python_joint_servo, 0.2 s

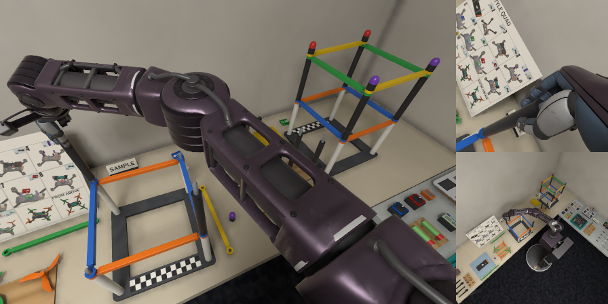R joints 94 -8 -93 50 76 -58 33, 615 176 1119, 1 0 -100, 86 51 1, 12, tips 13 26 104, 20 50 105, 5 52 105, -8 35 47, -17 32 45. Torso joints 759. Base. Head -23 47. Camera 125 -31 1480, 63 -26 -73, -39 -92 0
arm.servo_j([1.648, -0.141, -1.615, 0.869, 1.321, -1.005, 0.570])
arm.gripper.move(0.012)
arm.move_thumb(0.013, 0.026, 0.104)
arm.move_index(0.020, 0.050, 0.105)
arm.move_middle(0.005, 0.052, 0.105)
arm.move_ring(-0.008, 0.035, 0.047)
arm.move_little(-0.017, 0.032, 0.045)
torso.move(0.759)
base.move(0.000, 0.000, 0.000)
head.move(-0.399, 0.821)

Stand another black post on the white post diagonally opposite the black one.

arm.servo_j([1.641, -0.142, -1.617, 0.867, 1.317, -1.000, 0.571])
arm.gripper.move(0.000)
arm.move_thumb(0.015, 0.042, 0.099)
arm.move_index(0.019, 0.041, 0.102)
arm.move_middle(0.005, 0.044, 0.102)
arm.move_ring(-0.008, 0.034, 0.048)
head.move(-0.399, 0.823)
